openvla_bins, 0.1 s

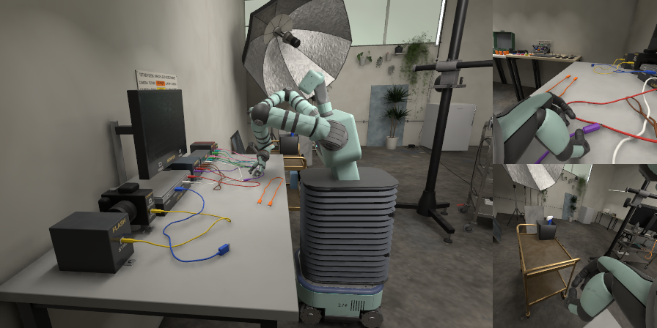R 97 -211 1774, -22 73 65, 87 -15 47, 0, tips 14 32 90, 15 48 92, 5 36 62. L 24 55 1271, -64 75 -12, -44 -24 87, 12, tips 14 -23 90, 15 -57 91, 5 -37 63. Base. Camera 423, -2 -96 -27

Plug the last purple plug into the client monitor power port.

128 128 128 128 128 128 1 128 128 128 128 128 128 128 128 128 128 132 129 128 128 128 35 128 128 128 128 128 128 128 128 128 128 128 128
